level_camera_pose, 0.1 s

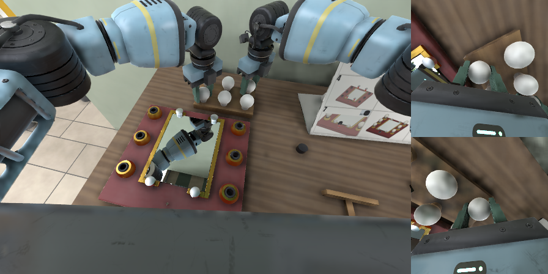R 155 384 444, 0 100 0, 79 1 61, 42. L -8 384 407, 0 100 0, 81 1 59, 43. Base. Camera 1230, 0 85 52, 100 0 0
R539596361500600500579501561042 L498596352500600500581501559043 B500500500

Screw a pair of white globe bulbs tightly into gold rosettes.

R539594361500600500579501561032 L498595352500600500581500559033
